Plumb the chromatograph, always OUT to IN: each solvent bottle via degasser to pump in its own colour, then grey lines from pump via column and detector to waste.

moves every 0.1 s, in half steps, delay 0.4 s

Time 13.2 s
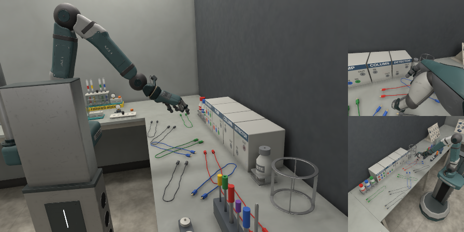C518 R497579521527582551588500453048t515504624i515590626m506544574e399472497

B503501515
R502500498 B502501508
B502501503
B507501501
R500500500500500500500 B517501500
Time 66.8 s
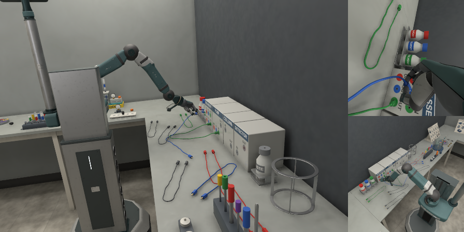C518 R526624640559571461555500584002t513534606i519557609m507545562e432513622

R503514493478486512500
R505518493472482515500
R504518491470478516500
R502520491471478518500
R502518491473476517500
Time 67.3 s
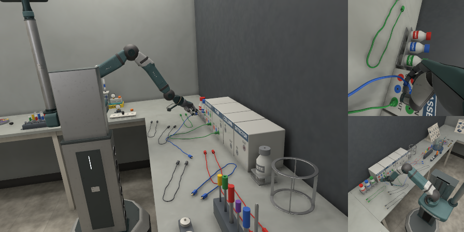C518 R526626639559570459551508586002t513534606i519557609m507545562e432513622

R504518491473476517500
R504518489475474517500
R502518489475474517500
R502518489477474519500
R502520489477474519500
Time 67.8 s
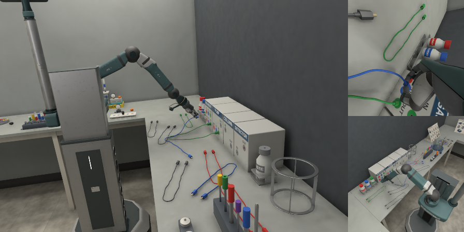C518 R527630637558567453530537588002t513534606i519557609m507545562e434517622

R504518489479472518500
R506518489479472520500i503485490
R517514493483474517500t501510495i502486491
R530514496487480515500t501511495i503485490
R538508499492488510500t502514493i503483487
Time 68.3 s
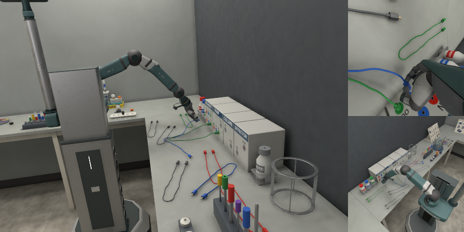C518 R528635634558566452501558581002t513534606i519557609m507545562e437523622

R539504503496494503500t503516491i502482486
R527500503t504518490i503480484
Rt505520489i504478482
Rt505515493i503481485
Rt505511496i502486490m500501499
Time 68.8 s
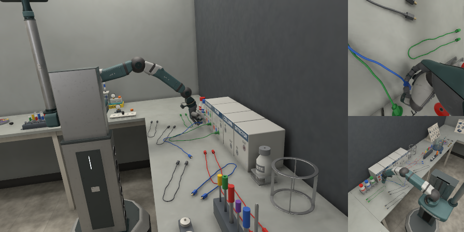C518 R535639633558568455479566572001t512535606i519557609m507545562e441535622

Rt506508498i502489493
Rt506508497
Rt506509496i503488492m500499501
hold
R500500500500504502500
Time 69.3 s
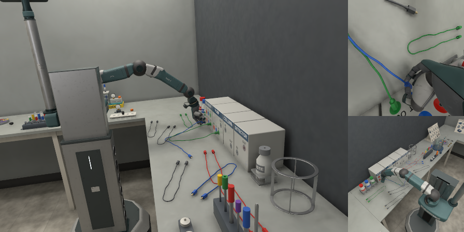C518 R537639633559567455479566572000t509535605i519555607m507546562e441537622

R500500500503508504500
R500502500505516503500
R500502498507522505500
R500502498509526504500
R500504498509528506500
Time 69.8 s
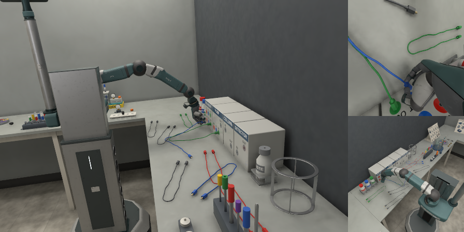C518 R537639633558568454480566573001t510535606i519556608m507545562e442537622

R500504498507524505500
R500502498505518503500
R500500500502512502500
hold
hold
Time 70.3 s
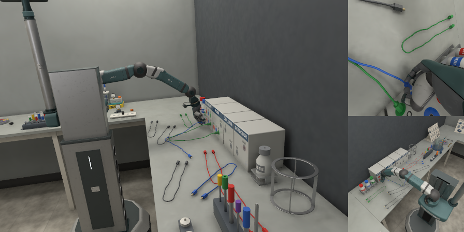C518 R537640632544573448493560580001t510535606i519556608m507545562e442541622

R504500501498492500500
R509500502496486501500
R513500504496488501500
R515500503498494500500
R514500501
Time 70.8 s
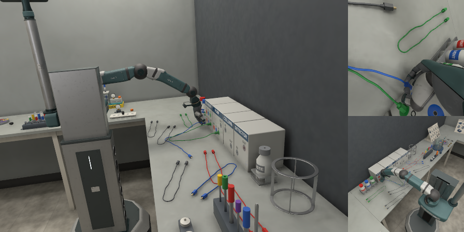C518 R537640632540575447498559581001t510535606i519556608m507545562e443543622

R513498502
hold
hold
Rt505513493i503486490
R502500500t505515491i503484488
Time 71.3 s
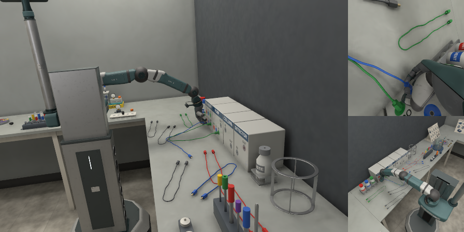C518 R540640633543574448492560579001t510535606i519556608m507545562e443549622

Rt506517490i504482487
Rt506518490i503482487
Rt506515492i503484488
R502500500t505511495i502487492m500501499
R506500501t506509496i502489493m500500499
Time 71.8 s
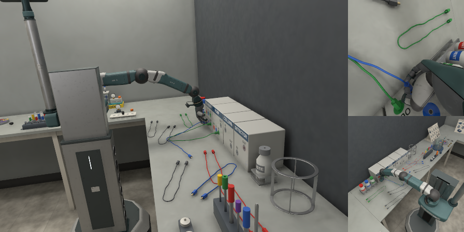C518 R541640633543574448492560579000t510535605i520555607m507545562e443549622

R511500502t506511494i503487491
R513500502t506514493i503484489m500500501
R513498504t506517491i504482487
Rt506519490i504481486
R511500502t510522486i504481486
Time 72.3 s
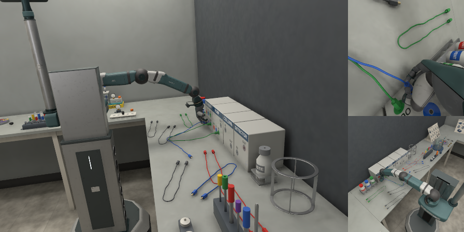C518 R541640633543574448492561579000t510535606i519556607m507545562e443551622

Rt511523486i504480485
hold
hold
R502498500
R489498498
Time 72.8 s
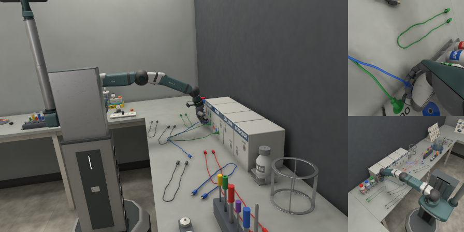C518 R541640633543574448492561579000t510536605i519555607m507546563e443552622

R481500497500500500500
R475500495t509521486i504480485
R481498497t509518490i504483489m500500499
Rt508514493i502487492m500500498
Rt508510495i502490494
